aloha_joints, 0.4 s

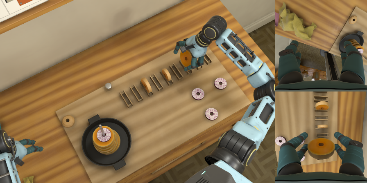R joints -16 72 35 98 90 -95 22, 420 -488 197, 26 26 -93, 91 -39 15, 66, tips 19 -41 131, 19 41 131, -19 44 130, -19 -43 131. L joints 108 25 -98 54 -77 99 -61, 596 202 293, 0 0 -100, 0 -100 0, 112, tips 19 66 131, 19 -66 131, -19 -66 131, -19 66 131. Torso joints 734. Base. Camera 145 127 1408, 25 -29 -92, -78 -62 -2
[1.886, 0.430, -1.711, 0.937, -1.336, 1.734, -1.062, 1.00, 0.019, 0.066, 0.131, 0.019, -0.066, 0.131, -0.019, -0.066, 0.131, -0.019, 0.066, 0.131, -0.281, 1.249, 0.617, 1.709, 1.569, -1.654, 0.384, 0.59, 0.019, -0.041, 0.131, 0.019, 0.041, 0.131, -0.019, 0.044, 0.130, -0.019, -0.043, 0.131, 0.734, 0.000, 0.000, 0.000]

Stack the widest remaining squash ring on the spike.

[1.885, 0.430, -1.711, 0.938, -1.336, 1.734, -1.062, 1.00, 0.019, 0.066, 0.131, 0.019, -0.066, 0.131, -0.019, -0.066, 0.131, -0.019, 0.066, 0.131, -0.148, 1.186, 0.532, 1.858, 1.850, -1.552, 0.584, 0.59, 0.019, -0.041, 0.131, 0.019, 0.041, 0.131, -0.019, 0.031, 0.131, -0.019, -0.030, 0.131, 0.734, 0.000, 0.000, 0.000]
